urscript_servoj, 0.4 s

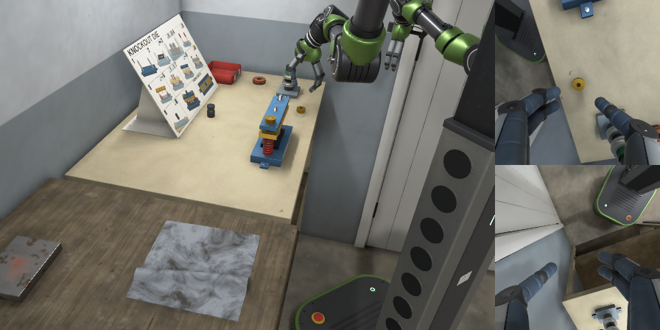R joints 3 -7 116 -32 -86 -128, 446 -302 167, 0 0 -100, -50 87 0, 60, tips 0 -39 145, 12 38 146, -12 38 146. L joints -31 12 84 -35 -76 -119, 537 13 107, -1 1 -100, 89 46 -1, 50, tips 0 34 146, 12 -32 146, -12 -33 146. Torso joints 827. Base. Camera -510 874 671, 70 -44 -56, -50 -86 4
servoj([0.0582, -0.1178, 2.0306, -0.5662, -1.4937, -2.2277]) # right
rq_move(135) # right
set_thumb([0.000, -0.039, 0.145]) # right
set_index([0.012, 0.038, 0.146]) # right
set_middle([-0.012, 0.038, 0.146]) # right
servoj([-0.5490, 0.2143, 1.4682, -0.6028, -1.3300, -2.0765]) # left
rq_move(154) # left
set_thumb([0.000, 0.034, 0.146]) # left
set_index([0.012, -0.032, 0.146]) # left
set_middle([-0.012, -0.033, 0.146]) # left
set_torso([0.827])
set_base([0.000, 0.000, 0.0000])

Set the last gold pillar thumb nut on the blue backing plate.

servoj([0.0592, -0.1178, 2.0305, -0.5650, -1.4935, -2.2283]) # right
rq_move(134) # right
set_thumb([0.000, -0.040, 0.145]) # right
set_index([0.012, 0.037, 0.146]) # right
set_middle([-0.012, 0.037, 0.146]) # right
servoj([-0.5536, 0.2387, 1.2724, -0.6351, -1.1854, -1.9631]) # left
rq_move(155) # left
set_index([0.012, -0.033, 0.146]) # left
set_middle([-0.012, -0.034, 0.146]) # left
